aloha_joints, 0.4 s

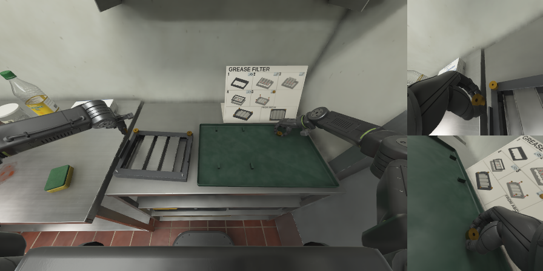R joints 77 54 -105 53 137 -42 -65, 602 -408 20, 0 0 -100, 77 64 0, 20, tips 13 23 104, 20 55 105, 5 55 105, -8 34 53, -18 33 48. L joints 90 68 -104 108 48 -67 82, 538 359 117, 0 0 -100, -88 -48 0, 19, tips 12 -21 104, 20 -52 105, 6 -54 105, -9 -36 47, -18 -35 43. Torso joints 791. Base. Head 0 50. Camera 131 0 576, 63 0 -77, 0 -100 0
[1.574, 1.194, -1.817, 1.891, 0.835, -1.169, 1.424, 0.24, 0.012, -0.021, 0.104, 0.020, -0.052, 0.105, 0.006, -0.054, 0.105, -0.009, -0.036, 0.047, -0.018, -0.035, 0.043, 1.340, 0.935, -1.831, 0.917, 2.387, -0.729, -1.130, 0.24, 0.013, 0.023, 0.104, 0.020, 0.055, 0.105, 0.005, 0.055, 0.105, -0.008, 0.034, 0.053, -0.018, 0.033, 0.048, 0.791, 0.000, 0.000, 0.000, 0.000, 0.880]

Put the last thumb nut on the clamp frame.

[1.574, 1.195, -1.817, 1.891, 0.835, -1.169, 1.424, 0.05, 0.014, -0.039, 0.099, 0.019, -0.044, 0.102, 0.005, -0.045, 0.102, -0.009, -0.036, 0.047, -0.018, -0.035, 0.043, 1.357, 0.944, -1.837, 0.935, 2.376, -0.731, -1.112, 0.06, 0.014, 0.041, 0.099, 0.019, 0.046, 0.103, 0.005, 0.048, 0.102, -0.008, 0.034, 0.051, -0.018, 0.033, 0.046, 0.791, 0.000, 0.000, 0.000, 0.001, 0.880]
